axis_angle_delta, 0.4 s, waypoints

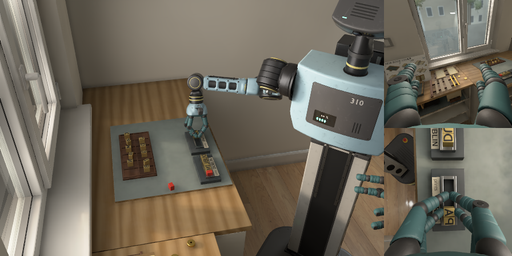R 32 -551 59, 28 22 -93, 69 -72 4, 0, tips 19 -4 131, 19 9 130, -19 19 131, -19 -15 131. L 405 152 378, 47 -88 -7, -88 -46 -15, 112, tips 19 66 131, 19 -66 131, -19 -66 131, -19 66 131. Base. Camera 1164 156 1039, -68 -44 -58, -54 84 0

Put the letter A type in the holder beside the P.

right position: -0.1 -0.3 -0.4; rotation: 0.70 0.71 -0.10 0.9; thumb: 0.0 0.2 -0.1; index: 0.0 -0.3 -0.1; middle: 0.0 -0.6 -0.2; ring: 0.0 0.5 -0.2
left position: 0.0 0.0 0.0
base: 0.0 0.0 0.0
